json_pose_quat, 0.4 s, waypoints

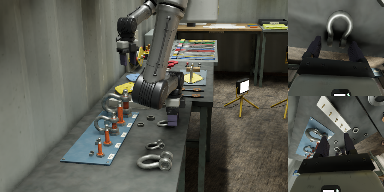R 303 -247 226, 0 0 -100, -67 -74 0, 44. L 70 -8 32, 0 0 -100, -5 -100 0, 77. Base. Camera -12 1426 597, 14 -94 -31, -99 -14 -2
{"right": {"position": [0.303, -0.247, 0.226], "rotation": [0.000, -0.933, 0.359, -0.001], "gripper": 0.044}, "left": {"position": [0.070, -0.008, 0.032], "rotation": [0.002, -1.000, 0.023, 0.001], "gripper": 0.077}, "base": [0.000, 0.000, 0.000]}

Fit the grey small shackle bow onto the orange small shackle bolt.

{"left": {"position": [0.069, -0.009, 0.016], "rotation": [0.000, -1.000, 0.023, 0.001], "gripper": 0.037}}
